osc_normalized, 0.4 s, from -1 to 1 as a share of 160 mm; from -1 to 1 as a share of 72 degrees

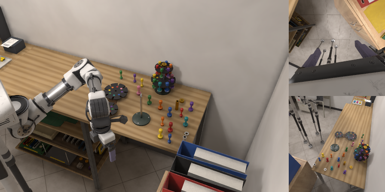R 477 -343 348, 0 0 -100, 0 -100 0, 110. Base. Camera 217 -991 1256, 42 60 -68, 82 -57 0

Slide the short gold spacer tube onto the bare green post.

[0.000, 0.000, 0.000, 0.000, 0.000, 0.000, -1.00, 0.460, -0.451, 0.122]
